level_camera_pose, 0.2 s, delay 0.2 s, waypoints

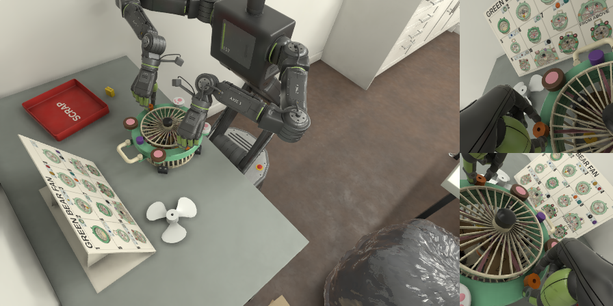R -204 827 830, 1 100 1, -29 1 -96, 10, tips 18 30 125, 15 66 125, 7 44 72, -9 40 64, -21 39 58. L -55 824 657, -1 100 0, 41 1 91, 10, tips 12 -29 124, 15 -64 126, 6 -44 71, -9 -40 63, -21 -39 57. Base. Camera 962, 9 79 60, 99 -12 0
R449707457501600501471501404010t500500500i500500500m500500500r500500500l500500500 L486706414499600500541501591010t500500500i500500500m500500500r500500500l500500500 B500500500

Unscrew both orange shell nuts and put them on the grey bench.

R449707457500600502441502420013t500498500i500502500l499500500 L486706415500600501569500572015t500502500i499498500m500500501l499500500
